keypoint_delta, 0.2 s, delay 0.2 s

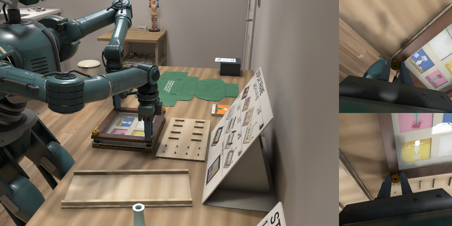R -68 526 1026, 0 100 0, 9 0 100, 23. L -210 525 1287, 0 100 0, 40 0 -91, 23. Base. Camera 588, 0 40 92, 100 0 0

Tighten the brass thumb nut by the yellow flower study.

R500500500471500522528500478 L499500500466500506538500495 B500500500
